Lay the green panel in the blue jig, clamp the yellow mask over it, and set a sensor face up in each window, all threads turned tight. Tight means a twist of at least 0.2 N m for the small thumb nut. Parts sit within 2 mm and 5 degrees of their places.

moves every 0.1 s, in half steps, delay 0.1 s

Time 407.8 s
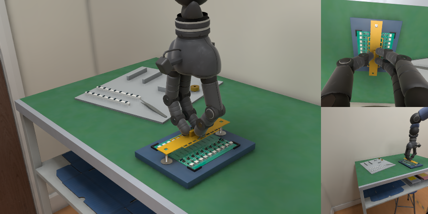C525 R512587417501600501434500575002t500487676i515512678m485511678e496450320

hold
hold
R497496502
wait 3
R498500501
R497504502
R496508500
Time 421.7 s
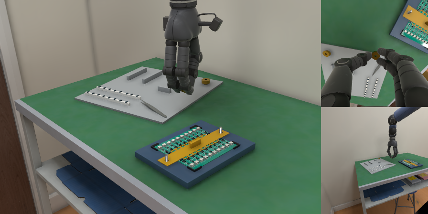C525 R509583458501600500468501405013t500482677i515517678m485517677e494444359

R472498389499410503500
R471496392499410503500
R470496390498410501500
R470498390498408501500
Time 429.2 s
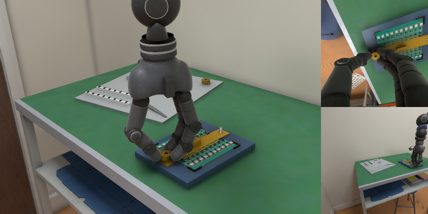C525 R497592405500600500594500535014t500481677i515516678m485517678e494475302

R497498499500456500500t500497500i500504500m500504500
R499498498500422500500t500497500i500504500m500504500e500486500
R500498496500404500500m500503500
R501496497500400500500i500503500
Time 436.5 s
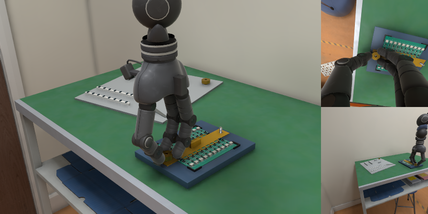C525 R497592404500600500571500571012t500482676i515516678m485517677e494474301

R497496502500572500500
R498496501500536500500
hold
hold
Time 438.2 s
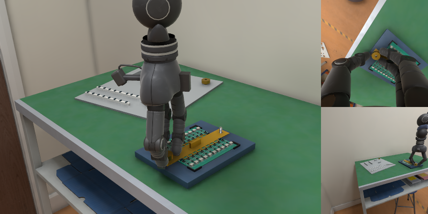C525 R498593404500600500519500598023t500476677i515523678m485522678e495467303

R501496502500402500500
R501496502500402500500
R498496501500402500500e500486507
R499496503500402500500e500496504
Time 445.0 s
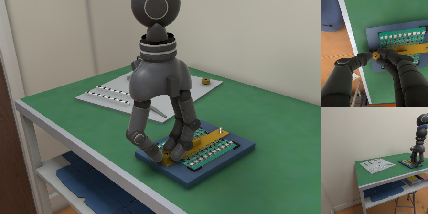C525 R497592404500600500589500545012t500483676i515517678m485517678e494477301

hold
Rt500505499i500495498m500495498e501488502
Rt500502499i500498499m500498499e502480503
R497498499500496500500t500499500i500501500m500501500
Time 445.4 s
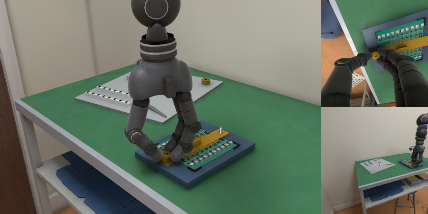C525 R497592404500600500593500537012t500483676i515517678m485517678e494476301

R497498499500488500500t500498500i500502500m500502500
R497500499500456500500t500497500i500503500m500503500e501478502
R499498498500424500500t500496500i500504500m500504500
R499496498500404500500
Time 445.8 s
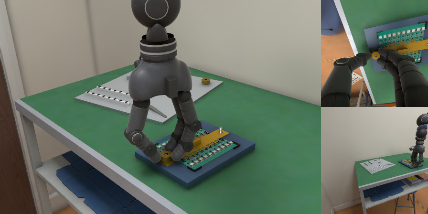C525 R497593404500600500587500550016t500481676i515520678m485518678e494473302

R499496498500400500500m500503500e499488503
R502496499500400500500
R502496499500400500500t500499500e500484500
R500498500500398500500
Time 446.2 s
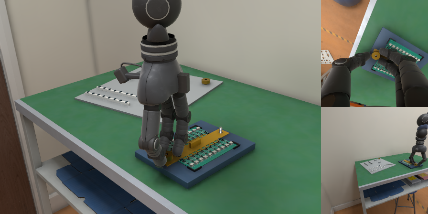C525 R498592404500600500534500594022t500478676i515522678m485522678e494469302

R501496502500398500500
R501496502500398500500t500499500e500488504
R501496502500400500500
R499496503500400500500e501482509
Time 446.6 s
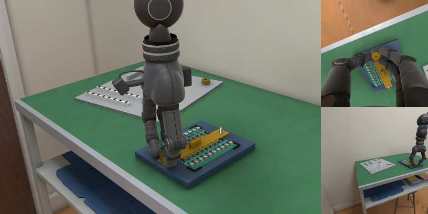C525 R498592404500600500462500593023t500477676i515522678m485523678e495466303

R499498503500400500500
R499496503500402500500
R498498501500406500500
R498498504500406500500
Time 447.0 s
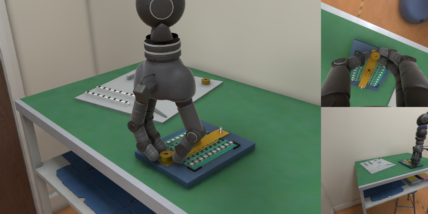C525 R499592404500600500410500545024t500476676i515522678m485523678e495462305

R499496505500402500500
R498496504500400500500
R497496502500398500500e500484507
R497498502500400500500
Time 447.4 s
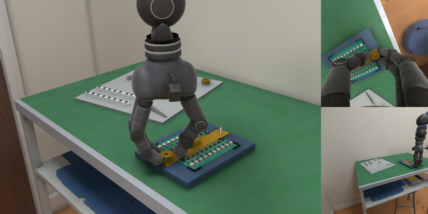C525 R499592405500600500403500476024t500476676i515522678m485523678e495460307

R496496505500400500500
R495496503500398500500e500480512
R495496503500398500500
R494498501500400500500
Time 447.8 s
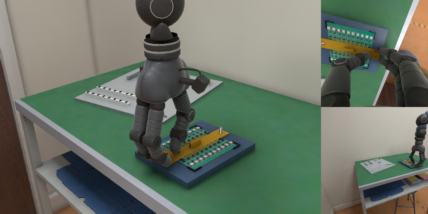C525 R498592405500600500451500413024t500476676i515522678m485523678e495455310

R494498501500400500500e500484507
R495498499500400500500
R496496500500398500500
R496496500500398500500e498478508
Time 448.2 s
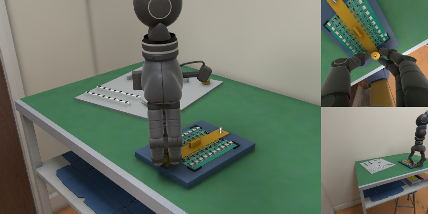C525 R498593405500600500522500402024t500476676i515522678m485523678e495451312

R496496500500400500500
R495496499500400500500
R496496498500398500500e497480511
R496496498501400502500
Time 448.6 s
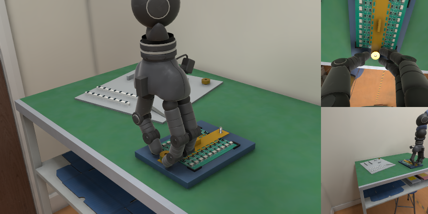C525 R497592405501600500576499435024t500476676i515522678m485523678e494447314

R496496498500428500500
R497498499500468500500
hold
hold
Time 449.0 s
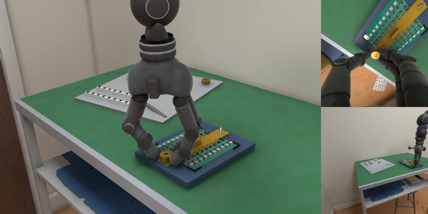C525 R497592405501600500598499480024t500476676i515522678m485523678e494444315

Rt500501500i500498500m500498500
R496496500500502500500t500504500i500495500m500495500e503522489
R496496500500504500500e504528486
R498498501t500504501i500495500m500495500e504528486
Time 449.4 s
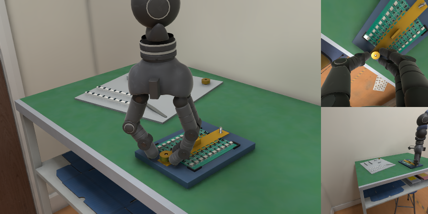C525 R497592405500600500598500479021t500477676i515521678m485521678e494445314

R498498501500504500500t500504501i500500499m500495500e502518492
R497498502500514500500t500499500i500501500m500495500
R497496502499546498500t500502499i500497499m500499499
R499498503499580498500t500504498i500494499m500497498
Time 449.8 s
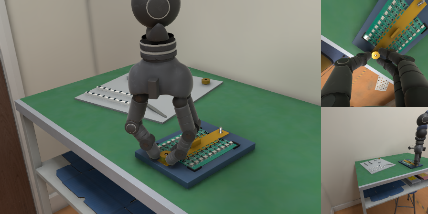C525 R497592405500600500597500474015t500481677i515520678m485517679e494448312

R499498503500598500500t500507498i500493499m500495498
R499498503500602500500i500494498m500495498e503526489
R499496503500602500500t500507497m500494498
R501498502499602498500m500495498e502520492
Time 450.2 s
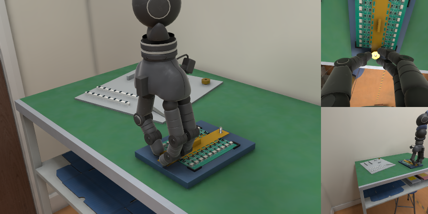C525 R497592405500600500562500422012t500482676i515517678m485516678e495453310

R501498502499602498500t500508497
R501496502499600498500i500495498
R501498502500602500500e501522490
R502498499500602500500
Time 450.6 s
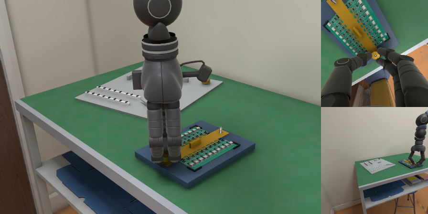C525 R498592406500600500494500400012t500482676i515517678m485516678e495457309

R501496497499600498500
R501498497499600498500e500522488
R501498497499602498500
R501496497500602500500e499514487
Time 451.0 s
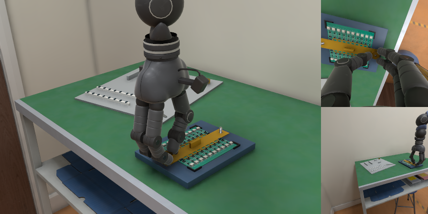C525 R498592405500600500429500430012t500482676i515517678m485516678e495461307

R500496496500598500500e499504494
R500498496499596498500
R498498497499596498500e499514491
R497498495500598500500
